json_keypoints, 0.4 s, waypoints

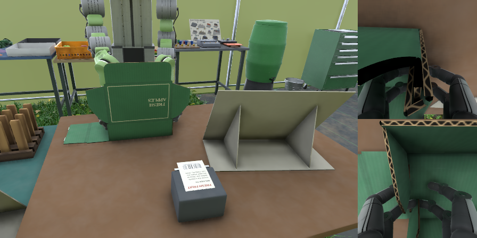R 636 -76 13, 1 0 -100, -10 99 0, 37, tips 19 -24 142, 18 29 142, -18 7 134, -18 -8 135. L 624 150 13, 39 3 -92, -8 100 0, 4, tips 19 9 129, 18 -12 129, -18 -12 129, -18 9 130. Base. Camera 1495 38 486, -88 16 -45, 16 99 3
{"right": {"points": [634.9, -76.0, 132.8, 639.2, -104.0, 12.8, 633.4, -47.4, 12.9], "thumb": [19.1, -24.2, 142.4], "index": [18.4, 28.8, 141.6], "middle": [-18.4, 6.5, 134.5], "ring": [-18.4, -8.5, 135.4]}, "left": {"points": [576.9, 145.8, 123.0, 622.8, 162.0, 12.6, 624.7, 137.6, 12.5], "thumb": [19.0, 8.7, 129.0], "index": [18.4, -11.7, 129.0], "middle": [-18.4, -11.8, 129.0], "ring": [-18.4, 8.8, 129.6]}, "base": [0.0, 0.0, 0.000]}

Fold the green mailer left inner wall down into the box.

{"right": {"points": [632.0, -79.0, 118.6, 635.4, -92.0, -1.4, 632.5, -65.1, -1.4], "thumb": [18.1, -17.1, 142.1], "index": [18.4, 5.6, 135.4], "middle": [-18.4, -21.7, 111.3], "ring": [-18.4, 21.7, 110.2]}, "left": {"points": [571.2, 143.5, 118.7, 624.6, 157.2, 11.7, 626.2, 137.2, 11.8], "thumb": [18.0, 2.7, 125.0], "index": [18.4, -0.7, 123.0], "middle": [-18.4, -0.8, 123.0], "ring": [-18.4, -3.2, 122.6]}, "base": [-0.2, -0.1, 0.000]}
